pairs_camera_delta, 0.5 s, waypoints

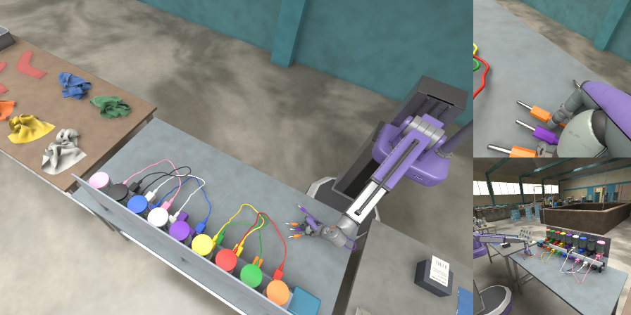R 325 367 1336, -46 55 69, -3 -79 61, 4, tips 15 31 122, 15 67 123, 7 32 71, -8 29 66, -17 31 58. Base. Camera 1309, 6 -56 -83

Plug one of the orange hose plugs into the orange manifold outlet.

position x=+6 y=-33 z=-16 rotation rx=-0.2 ry=-1.0 rz=+3.3 grip=+5 thumb thumb_x=+0 thumb_y=-3 thumb_z=+0 index index_x=+0 index_y=+0 index_z=+0 middle middle_x=+0 middle_y=+3 middle_z=+16 ring ring_x=-1 ring_y=+2 ring_z=+11 little little_x=+0 little_y=+2 little_z=+9 | base forward=+0 left=+0 turn_left=+0.0
